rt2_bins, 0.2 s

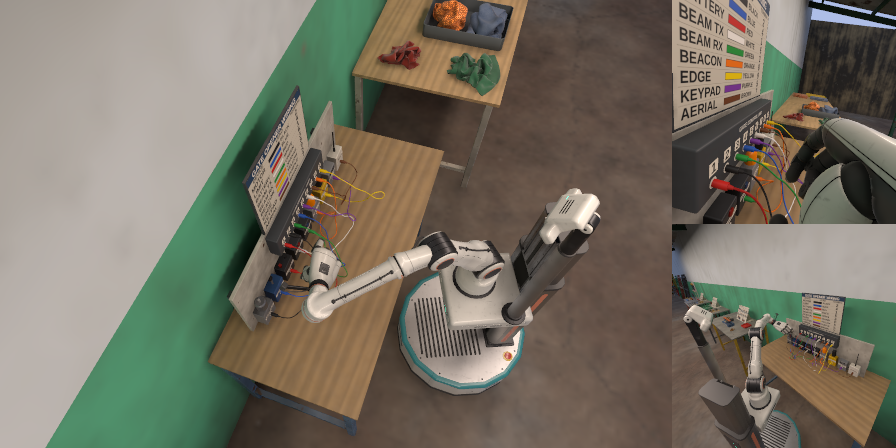R 701 -15 300, 31 -48 -82, -46 -83 31, 26, tips 23 33 155, 23 100 157, 9 62 105, -14 58 92, -30 55 84. Base. Camera 560 721 1819, 2 -50 -87, -100 5 -5

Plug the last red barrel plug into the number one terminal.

0 114 145 133 129 128 130 207 128 128 128 128 128 128 128 128 128 128 127 129 128 128 128 128 128 128
